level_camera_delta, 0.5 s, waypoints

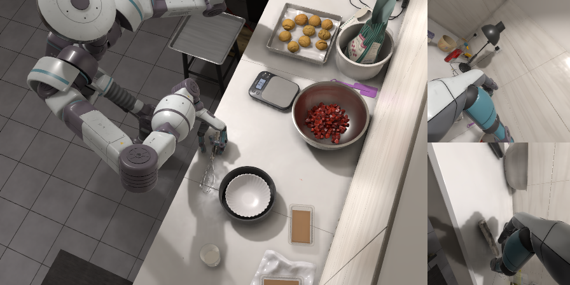R -152 1546 699, -14 66 -74, 98 1 -18, 26, tips 22 25 153, 22 90 154, 8 54 93. L 121 1122 1149, 62 10 -78, -76 -17 -62, 119, tips 21 14 152, 30 -130 154, 6 -130 154. Camera 1581, -9 90 43, 100 9 0

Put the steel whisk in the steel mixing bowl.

R500514501500500500499t500500500i500500500m500500501 L500501500t500500500
